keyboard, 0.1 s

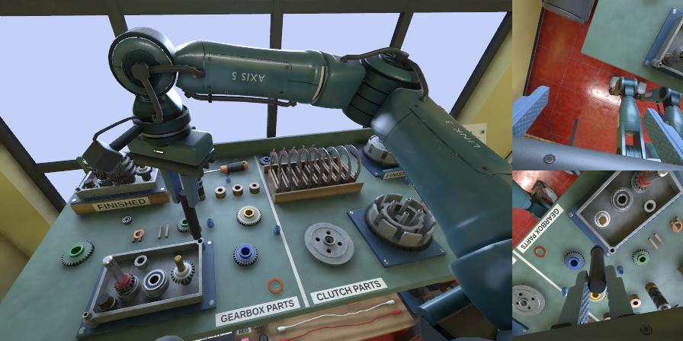R -119 260 264, 0 100 1, -95 0 31, 19. L -445 221 60, 0 100 -1, 94 0 34, 110. Base. Head -20 38. Camera 491, 0 61 79, 100 0 0

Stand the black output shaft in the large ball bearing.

R> a20 f1 s10 x19
